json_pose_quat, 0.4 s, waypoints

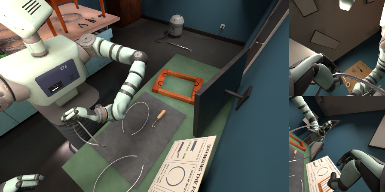R 412 -303 317, 40 55 -74, 43 60 67, 13, tips 15 22 91, 14 57 91, 5 37 62. L 354 -150 407, -35 -92 -18, 6 16 -98, 0, tips 14 -34 90, 17 -40 91, 5 -38 53. Base. Camera 720 -182 834, -37 54 -76, 82 57 1
{"right": {"position": [0.412, -0.303, 0.317], "rotation": [0.112, 0.287, 0.887, 0.343], "gripper": 0.013, "thumb": [0.015, 0.022, 0.091], "index": [0.014, 0.057, 0.091], "middle": [0.005, 0.037, 0.062]}, "left": {"position": [0.354, -0.150, 0.407], "rotation": [0.116, -0.138, -0.754, 0.632], "gripper": 0.000, "thumb": [0.014, -0.034, 0.090], "index": [0.017, -0.040, 0.091], "middle": [0.005, -0.038, 0.053]}, "base": [0.000, 0.000, 0.000]}

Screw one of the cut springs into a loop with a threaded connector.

{"right": {"position": [0.401, -0.375, 0.279], "rotation": [0.156, 0.405, 0.841, 0.323], "thumb": [0.015, 0.021, 0.090], "index": [0.015, 0.057, 0.092], "middle": [0.005, 0.036, 0.061]}, "left": {"position": [0.335, -0.175, 0.337], "rotation": [0.078, -0.110, -0.805, 0.578], "thumb": [0.019, -0.057, 0.072], "index": [0.022, -0.020, 0.071]}}
